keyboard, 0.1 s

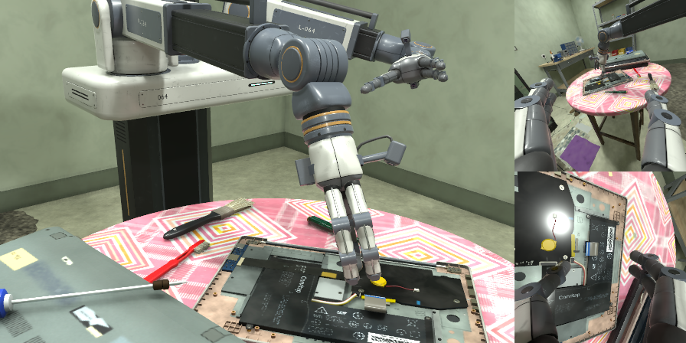R 117 292 494, 20 87 -46, -13 -44 -89, 85, tips 0 -52 145, 12 50 147, -12 50 147. L 289 158 969, -40 7 -91, -86 30 40, 126, tips 0 75 145, 12 -74 147, -12 -74 147. Camera 367, 0 34 94, 100 0 0

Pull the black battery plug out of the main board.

R> f2 s1
